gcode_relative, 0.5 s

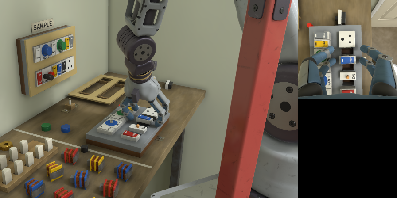R 730 47 833, 27 -30 -92, -76 -65 -1, 65, tips 18 -41 146, 18 40 147, -18 41 146, -18 -40 147. Base. Camera -35 469 1265, 80 -45 -40, -47 -88 5

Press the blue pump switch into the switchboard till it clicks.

G91 G1 X1.9 Y-3.0 Z20.1 A5.3 B0.0 C0.1 S28.7
M100 (thumb) 0.0 17.6 0.1
M100 (index) 0.0 -17.8 0.1
M100 (middle) 0.0 -17.8 0.1
M100 (ring) 0.0 18.3 0.1
